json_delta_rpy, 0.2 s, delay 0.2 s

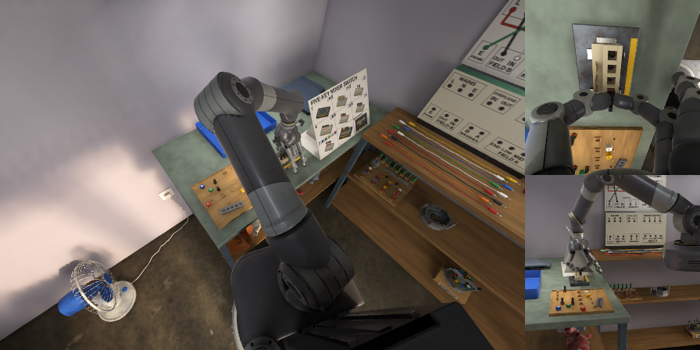R 594 -167 68, -6 -1 -100, -93 -36 6, 1, tips 0 -14 157, 30 95 176, 0 11 159, -30 100 175. Camera 20 134 830, 54 -18 -82, -31 -95 0

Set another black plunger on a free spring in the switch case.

{"arm": {"grip": 0.00, "middle": {"middle_x": 0.0, "middle_y": 1.0, "middle_z": 0.7}}}
